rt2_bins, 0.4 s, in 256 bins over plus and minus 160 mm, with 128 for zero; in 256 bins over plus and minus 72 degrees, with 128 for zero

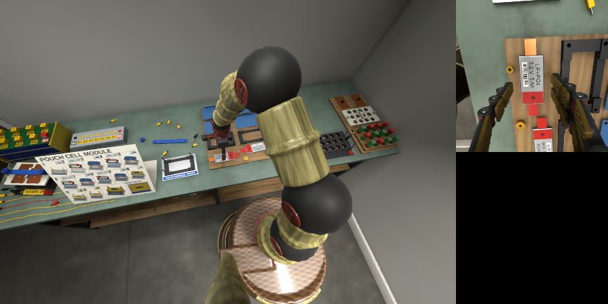R 470 176 93, -1 1 -100, 99 11 0, 66. Camera 40 187 944, 45 -4 -89, -9 -100 0

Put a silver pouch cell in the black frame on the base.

0 127 121 108 128 128 128 127
